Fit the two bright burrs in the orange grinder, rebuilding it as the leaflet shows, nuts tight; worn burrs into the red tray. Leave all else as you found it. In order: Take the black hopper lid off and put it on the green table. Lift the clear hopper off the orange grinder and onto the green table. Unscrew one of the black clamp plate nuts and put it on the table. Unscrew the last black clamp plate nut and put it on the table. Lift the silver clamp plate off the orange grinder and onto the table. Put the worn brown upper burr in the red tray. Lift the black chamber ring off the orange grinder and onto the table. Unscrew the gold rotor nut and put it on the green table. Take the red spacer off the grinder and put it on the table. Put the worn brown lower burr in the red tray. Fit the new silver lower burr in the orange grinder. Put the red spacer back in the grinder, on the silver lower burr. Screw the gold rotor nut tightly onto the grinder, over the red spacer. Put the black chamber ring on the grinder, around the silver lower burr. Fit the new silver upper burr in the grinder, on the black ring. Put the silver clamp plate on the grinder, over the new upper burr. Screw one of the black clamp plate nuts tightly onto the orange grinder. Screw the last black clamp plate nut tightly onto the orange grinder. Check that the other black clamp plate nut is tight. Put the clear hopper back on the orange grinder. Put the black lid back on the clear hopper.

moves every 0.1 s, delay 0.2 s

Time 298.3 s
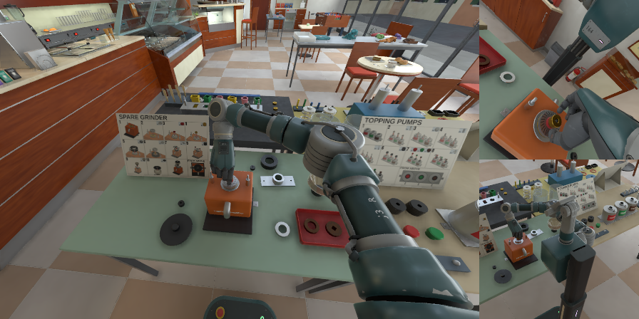C546 R493611338499600500522500402022t515521624i515573625m507543574r490540566l478539559e544554312 E506546

R501499500501474499500
R501499499501484499500e494491499
R500499500501492499500
hold
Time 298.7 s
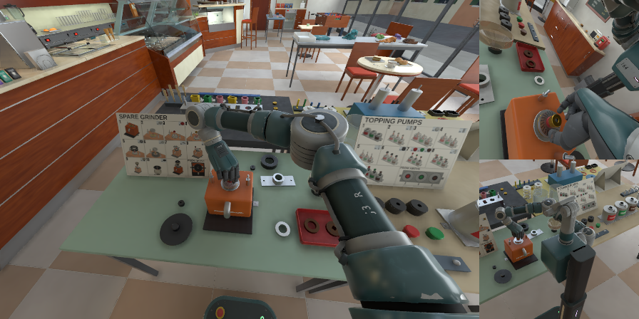C546 R493610338500600500566500425022t515521624i515573625m507543574r490540566l478539559e539549312 E506546

hold
R500500499500500500500
hold
Rt500501500
R500500498t500507500i500494500
